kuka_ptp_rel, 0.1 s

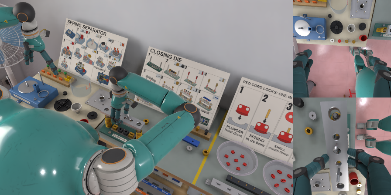R joints 85 35 -64 109 -97 98 90, 376 -17 936, -1 -1 -100, -100 0 1, 38, tips 0 -37 145, 12 18 147, -12 18 146. L joints 96 101 -56 126 -61 101 -38, 309 320 1128, 0 0 -100, 0 -100 0, 126, tips 0 75 145, 12 -74 147, -12 -74 147. Torso joints 475. Base. Camera -233 -458 1794, 63 33 -70, 49 -87 3

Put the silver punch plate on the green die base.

R: PTP_REL {A1 -0.39, A2 -0.08, A3 -0.35, A4 -0.06, A5 -0.51, A6 -0.34, A7 -0.10}
R: GRIP(23.0)
